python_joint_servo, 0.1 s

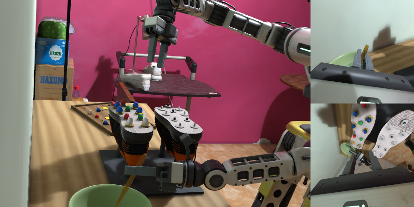R joints 104 16 -96 56 -65 72 -86, 605 -32 1136, 18 43 -88, -79 -47 -39, 40. L joints 38 22 -34 49 -143 -12 -27, 717 257 919, 99 -16 -2, -15 -88 -45, 8. Torso joints 460. Base. Camera 920 1096 1350, -27 -92 -28, -96 24 12
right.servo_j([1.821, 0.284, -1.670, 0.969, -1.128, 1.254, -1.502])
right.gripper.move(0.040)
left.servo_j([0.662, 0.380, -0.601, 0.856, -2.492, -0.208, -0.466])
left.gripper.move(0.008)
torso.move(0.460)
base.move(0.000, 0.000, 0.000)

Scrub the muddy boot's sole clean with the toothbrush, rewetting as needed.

right.servo_j([1.821, 0.285, -1.670, 0.971, -1.128, 1.254, -1.502])
left.servo_j([0.683, 0.378, -0.652, 0.796, -2.473, -0.254, -0.448])
left.gripper.move(0.000)
